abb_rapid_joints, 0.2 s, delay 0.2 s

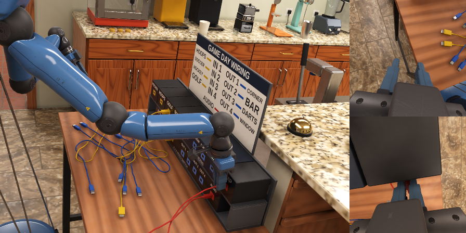R joints 24 45 57 5 -93 -24, 664 -463 951, 19 0 -98, 0 -100 0, 11. L joints 57 2 118 40 -112 -65, 380 440 957, 52 -29 -80, -46 -89 2, 34. Torso joints 702. Base. Camera 80 -1300 1662, 38 81 -44, 92 -36 14
T_ROB_R: MoveAbsJ [24.5,45.1,57.3,4.6,-92.9,-24.0], vmax, fine, tool0;
T_ROB_R: g_MoveTo 10.8;
T_ROB_L: MoveAbsJ [56.9,2.4,118.5,39.6,-112.2,-65.3], vmax, fine, tool0;
T_ROB_L: g_MoveTo 33.8;
Set_torso [702.0];
Set_base [0.0,0.0,0.0];

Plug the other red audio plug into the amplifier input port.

T_ROB_R: MoveAbsJ [23.9,48.8,49.5,4.7,-87.8,-23.7], vmax, fine, tool0;
T_ROB_R: g_MoveTo 0.0;
T_ROB_L: MoveAbsJ [56.0,2.7,118.0,39.0,-111.8,-64.8], vmax, fine, tool0;
Set_base [0.1,0.0,0.0];
